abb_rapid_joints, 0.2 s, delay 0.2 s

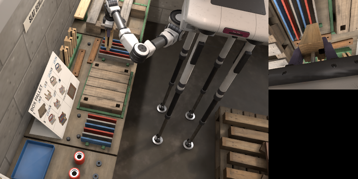R joints -62 97 78 119 78 97 122, 655 15 245, 1 0 -100, 0 100 0, 44. Torso joints 684. Base. Camera 419 1386 1583, 0 -59 -81, -98 -17 12
MoveAbsJ [-62.4,97.1,77.8,119.2,78.4,96.8,121.9], vmax, fine, tool0;
g_MoveTo 43.8;
Set_torso [684.0];
Set_base [0.0,0.0,0.0];

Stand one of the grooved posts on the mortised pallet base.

MoveAbsJ [-82.7,97.1,74.6,131.3,74.6,96.6,129.7], vmax, fine, tool0;
g_MoveTo 33.9;
Set_base [-0.1,0.2,0.0];
